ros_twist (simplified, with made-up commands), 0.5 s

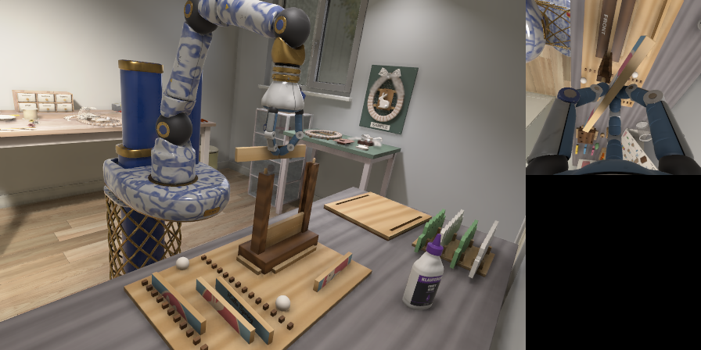R 481 11 1122, 1 0 -100, 96 -28 1, 9, tips 0 -16 146, 7 8 143, -8 8 143. Base. Camera 908 -501 1277, -64 71 -31, 71 69 11

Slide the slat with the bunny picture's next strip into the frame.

twist: {linear: {x: -0.027, y: 0.172, z: -0.017}, angular: {x: 0.00, y: 0.00, z: 0.51}}
gripper: {position: 0.000}
thumb: {thumb_x: 0.000, thumb_y: 0.000, thumb_z: 0.000}
index: {index_x: 0.000, index_y: 0.000, index_z: 0.000}
middle: {middle_x: 0.000, middle_y: 0.000, middle_z: 0.000}
cmd_vel: {linear: {x: 0.000, y: 0.000}, angular: {z: 0.000}}
